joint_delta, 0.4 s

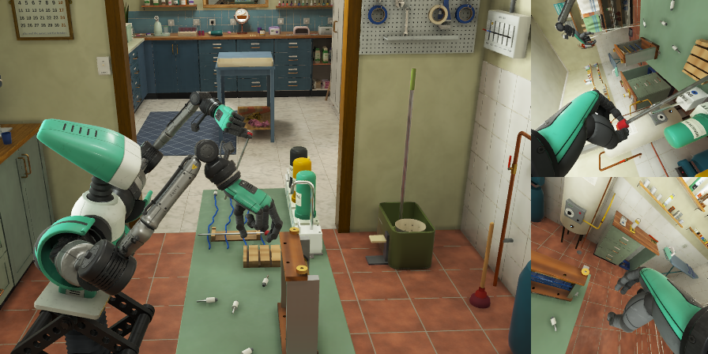R joints 130 53 -70 77 76 -104 29, 551 -350 404, 0 0 -100, 98 -18 0, 44, tips 15 17 124, 24 76 125, 7 76 125, -10 40 66, -21 39 60. L joints 129 92 -72 105 121 -69 -85, 474 381 410, 88 8 -47, -9 100 0, 6, tips 15 -31 124, 16 -59 126, 6 -45 62, -10 -43 56, -22 -42 51. Torso joints 188. Base. Camera 629 -1471 984, -5 93 -37, 100 5 -1

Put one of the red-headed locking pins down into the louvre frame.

R498501500501500501500500t500500500i500500500m500500500r500500500l500500500 L587350498421453470583494t502483495i503517494m500500500r500501500l501501501 T501 B500500500
